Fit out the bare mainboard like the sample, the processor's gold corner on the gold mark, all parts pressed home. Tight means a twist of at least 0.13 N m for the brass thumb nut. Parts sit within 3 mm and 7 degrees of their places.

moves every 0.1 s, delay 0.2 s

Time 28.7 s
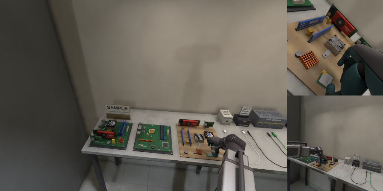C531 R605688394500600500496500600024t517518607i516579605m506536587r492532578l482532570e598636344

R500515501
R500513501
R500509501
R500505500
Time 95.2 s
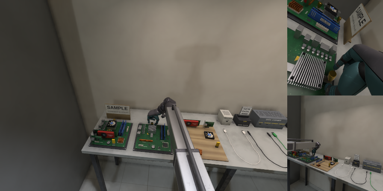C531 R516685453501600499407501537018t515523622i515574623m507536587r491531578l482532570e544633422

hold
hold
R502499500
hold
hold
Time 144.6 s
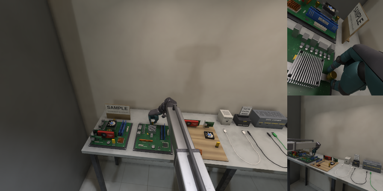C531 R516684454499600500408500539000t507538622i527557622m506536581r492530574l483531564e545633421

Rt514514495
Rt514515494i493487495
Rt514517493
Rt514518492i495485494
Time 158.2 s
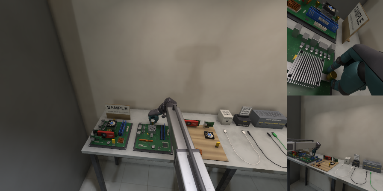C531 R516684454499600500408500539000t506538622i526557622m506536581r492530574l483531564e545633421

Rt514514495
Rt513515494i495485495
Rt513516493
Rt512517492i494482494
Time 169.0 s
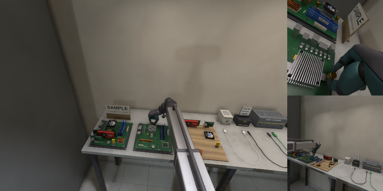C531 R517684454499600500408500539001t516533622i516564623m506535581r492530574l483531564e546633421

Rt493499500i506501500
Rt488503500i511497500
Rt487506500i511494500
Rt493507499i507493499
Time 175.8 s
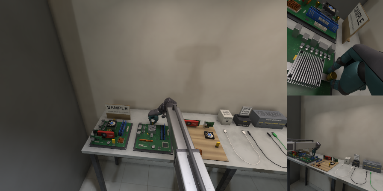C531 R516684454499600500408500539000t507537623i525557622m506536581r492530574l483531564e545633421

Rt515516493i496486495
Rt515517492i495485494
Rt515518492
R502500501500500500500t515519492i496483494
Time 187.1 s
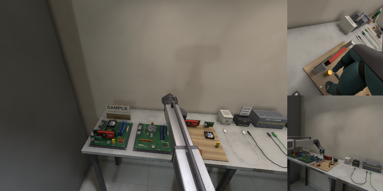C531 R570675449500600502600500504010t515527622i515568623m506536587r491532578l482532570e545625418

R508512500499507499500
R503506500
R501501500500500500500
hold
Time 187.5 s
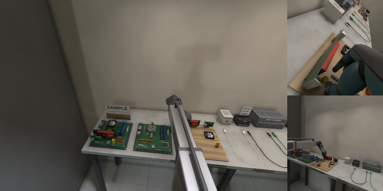C531 R575680449500600501600500490010t515527622i515568623m506536587r491532578l482532570e548629422

hold
R500504500t500498500i500502500
R500509500
R501512500
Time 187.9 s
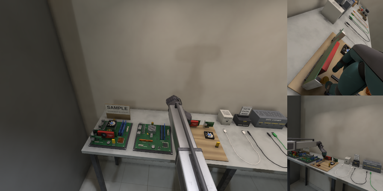C531 R575681449500600501600500491010t515527622i515568623m506536587r491532578l482532570e548630422

R501513500
R500512500
R500510500
R501507500
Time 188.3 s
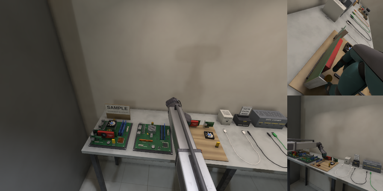C531 R575686448500600501600500491012t515525622i515569623m506536587r491532578l482532570e548634422

R501505500
hold
hold
hold
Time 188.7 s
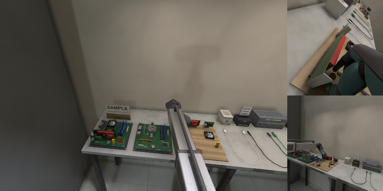C531 R575688448500600501600500491012t515525622i515569623m506536587r491532578l482532570e548636422

Rt500505500i500498500
Rt500506500i500497500
Ri500496500
Rt500505500i501495500
Rt500505500i501495500
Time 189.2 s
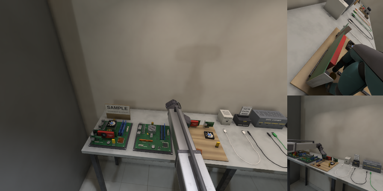C531 R575688448500600501600500491005t515531622i515566623m506536587r491532578l482532570e548636422

Rt500505500i501495499
Rt500501499i500499500
Rt501507497i501492499m500499498r500499498l501500499
Rt501514494i502485496m500498496r500499496l501499496
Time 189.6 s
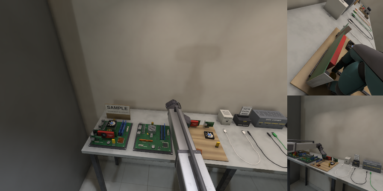C531 R575688448500600501600500491002t515533622i516564622m506536587r491532578l482532570e548636422

Rt502517493i503481495m500498496l502499496
Rm500498496r500499496l502500496
Rt502517494m500498496r500499496l502500496
Rt501513495i501490497m500499496r500499496l501499496
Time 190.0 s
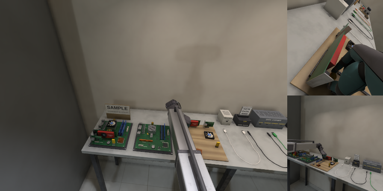C531 R575688448500600501600500491000t515533622i517560622m506534582r491530574l483531565e548636422

Rt501509497i500495499m500499496r500499496l501499496
Rm500499496r500499496l500500497
R500497500m501499496r500499496l500500498
R500492500500499501500m501499496r500499496l500500498
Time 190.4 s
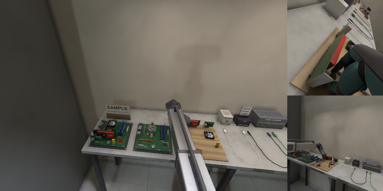C531 R575688448500600501600500491000t515533622i516561622m506532577r492529570l484531560e548636422

R497485499500495501500
R493477497500489500500m500500497r500500497
R487474495500482500500
R481477493500474500500
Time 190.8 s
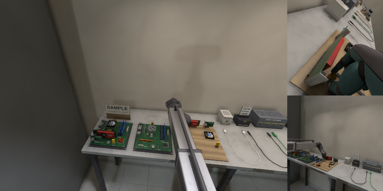C531 R574682448500600501600500499000t515533622i516561622m507532573r492528567l483530558e547631419

R477482491501470500500
R476486491501469500500t502511496i500492498m500500499r500500497
R476489491500468500500t503513496i501490498m500500498l500501500
R476492492500468500500t503515495i502488497
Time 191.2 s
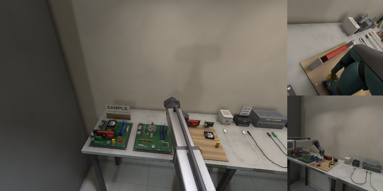C531 R564673444500600501591500542000t515533622i516561622m507532572r492528566l483530558e542623404

R477493492501468500500t502516494i502485496r500500497
R477495492501468501500t502517493i503484495l501500500
R476496491500468501500t502518493i503483495
R476497491500468501500
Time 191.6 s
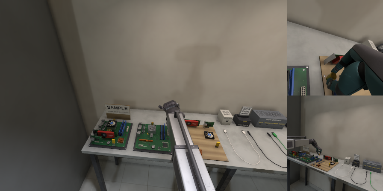C531 R553670440500600501560499580000t516534622i516561622m507532570r492528564l483531557e541621390

R477498492500468501500
R477499492500468501500
R476500492500468501500
R476501492500468501500
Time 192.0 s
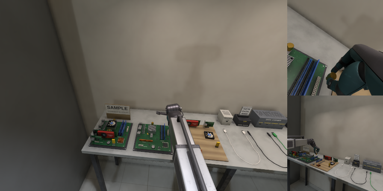C531 R542669436501600501515499599000t516535621i517562622m507532570r492528564l483531556e543620382

R476501492499468501500
R477502492499468501500
R477503493500468501500
R476505493499468502500
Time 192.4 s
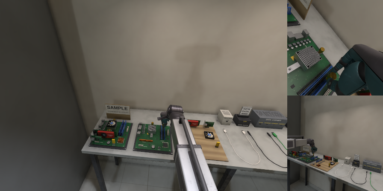C531 R530670431501600501461500592000t516535621i517562622m507532570r492528564l483531556e545620381

R476507492499468502500
R477508492499468501500
R477511492499469501500
R479514493499472501500
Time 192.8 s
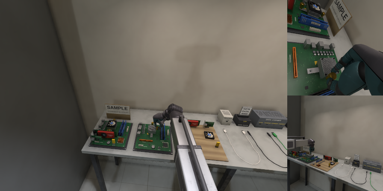C531 R521672428501600501426500568000t516535621i517562622m507532570r492528564l483531556e545622386

R485515495499478501500
R491515498498487501500
R496512499499494501500t502514495i501485496
Rt501508497i500490497m500500499
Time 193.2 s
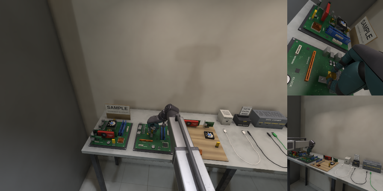C531 R513679425500600500408500539000t516535621i517562622m507532570r492528564l483531556e542628392

Rt501507498i500492498
R501500501499500500500m500500501r500501499l500500501
Rl500500502
hold
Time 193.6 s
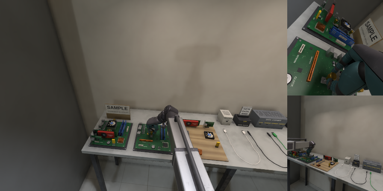C531 R513680425500600500408500538000t516534622i516562622m507532570r492529564l483531556e542629393

R501500500
R501502500499500502500
R501503500
R501504500
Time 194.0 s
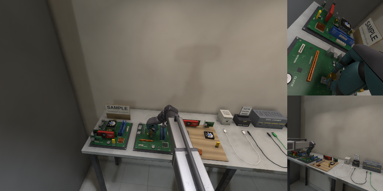C531 R513680425499600499408499538000t516534622i516562622m507532571r492529564l483531557e543629393

R501504500
R501504500
R501504500
R501504500
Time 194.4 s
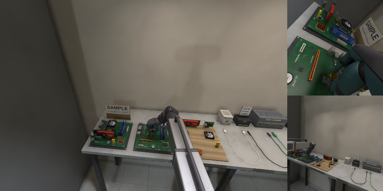C531 R513682425498600499408499538000t516534622i516562622m507532571r492529564l483531557e543631393

R501503501
R500502501
Rt501510497i502490498
Rt501512496i502489497l501500500
Rt501513495i502487497m500500499
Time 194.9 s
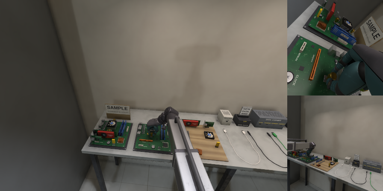C531 R513683425498600499408499538000t516534622i516561622m507532571r492529564l483531557e543632394

Rt501510496i501490497m500500502r500500502l500500502
Rt500496500i500504500m500501504r500500503l500500503
Rt499495500i501505500m500501505r500500504l500500504
Rt494497500i505504500m500501504r500501504l500500503
Rt489501500i510500499m500501503l500501503
Rt488505500i512496499m500501503r500501503
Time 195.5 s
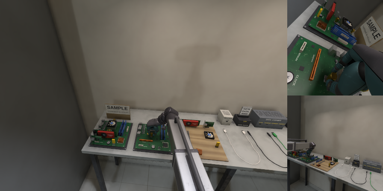C531 R513684425498600499408499538004t513530622i519565623m507533576r493530569l482531561e543632394

Rt492507500i508494500l500501502
Rt501510499i500491499m500500502r500500502l500500502
Rt510515497i494485496
Rt513518495i492482494m500500502r499500501
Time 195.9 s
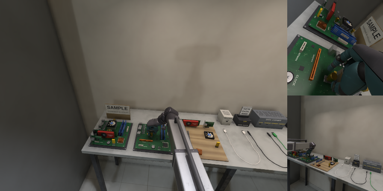C531 R513684425498600499408499538000t504537622i527557622m507534578r493530572l482532564e543632394

Rt515513497i495488496l500500501
Rt515513496i495488496r500500501
R501500500t515515495
Rt515516494i495487495
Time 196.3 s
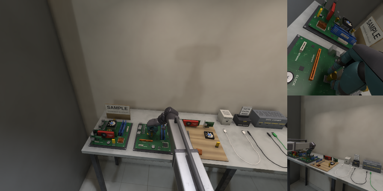C531 R513684425499600499408499538000t506536623i525555621m507534579r492530573l482532564e543632394

Rt514517492m499500502
Rt515518492i496485494r500501501
Rt514519491
Rt512520491l500500501
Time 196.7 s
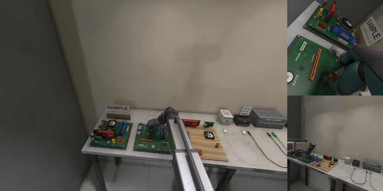C531 R513684425499600499408499538000t511534622i521559622m506534581r492531574l482532565e543632394

hold
Rt504499499i495503500
Rt504496500i495506500
Rt502496500i496506500
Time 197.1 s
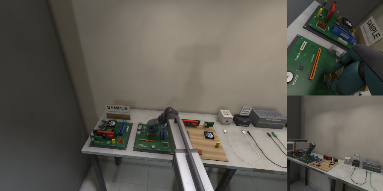C531 R513684425498600499408499538000t516533622i518562622m506534581r492531574l482532565e543632394

Rt497497500i502503500
Rt490500500i508500500
Rt487504500i512496500
Rt488506500i511494500
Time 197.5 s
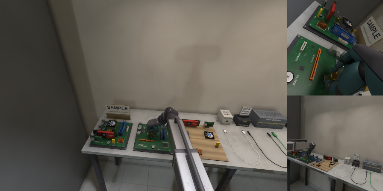C531 R513684425498600499408499538005t513530622i519566622m506534581r492531574l482532565e543632393

Rt496508499i504492499
Rt506513498i496487497
Rt513518495i492483494
Rt516514497i494487496
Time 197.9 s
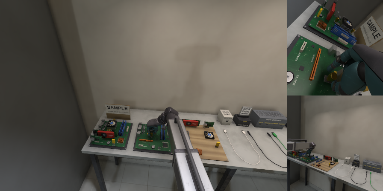C531 R513684425498600499408499538000t504536622i527556621m506535581r492531574l482532565e543632393

Ri495489496
Rt515514495
Rt514516494i496487495
Rt514518493i496486495
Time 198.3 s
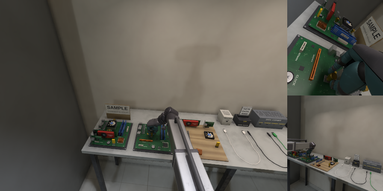C531 R513684425499600499408499538000t508535623i524556622m506535581r492531574l482532565e543632394

Rt513519492i496485494
Rt513519491i497483494
Rt512521491
hold
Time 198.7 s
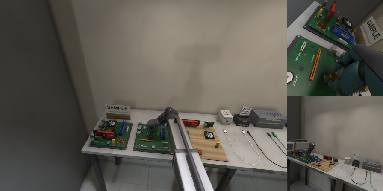C531 R513684425499600499408499538000t512534623i519560622m506534581r492531574l482532565e543632394

Rt504500499i496502500
Rt504498499i496505500
Rt503496499i496506500
Rt499497500i500504500
